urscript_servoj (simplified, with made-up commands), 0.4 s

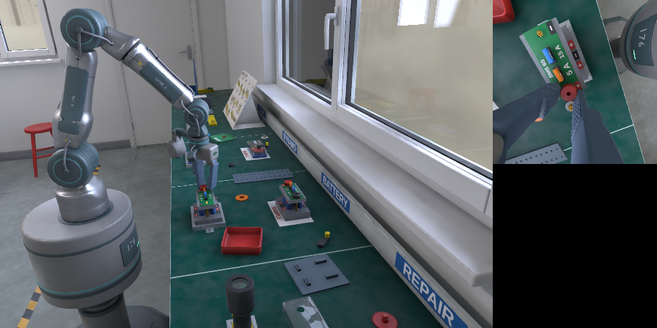R joints -8 11 127 2 43 -57, 416 62 96, -3 3 -100, -89 46 4, 26. Torso joints 64. Base. Camera 647 -1026 629, -7 92 -39, 100 5 -5
servoj([-0.1402, 0.1985, 2.2212, 0.0435, 0.7490, -0.9870])
rq_move(182)
set_torso([0.064])
set_base([0.000, 0.000, 0.0000])

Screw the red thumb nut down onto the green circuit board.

servoj([-0.1401, 0.2062, 2.2124, 0.0427, 0.7744, -1.1602])
rq_move(145)
set_base([0.000, 0.000, -0.0002])
